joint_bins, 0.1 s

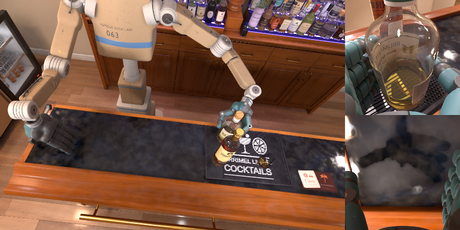R joints 53 14 57 16 -109 -82, 662 -242 48, 0 0 -100, 0 100 0, 156, tips 0 -96 181, 43 93 184, 14 93 184, -14 93 184, -43 93 184. L joints -3 66 55 153 -61 -11, 505 640 92, 84 -48 -26, -50 -87 0, 81, tips 0 56 180, 43 -51 184, 14 -51 184, -14 -51 184, -43 -51 184. Torso joints 732. Camera 1051 314 972, -56 2 -83, -9 99 8

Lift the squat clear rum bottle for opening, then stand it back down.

128 128 128 128 128 128 255 128 128 128 128 128 128 128 128 128 128 128 128 128 128 128 128 128 128 128 128 128 108 128 127 128 128 129 128 128 129 128 128 130 128 128 130 128 128
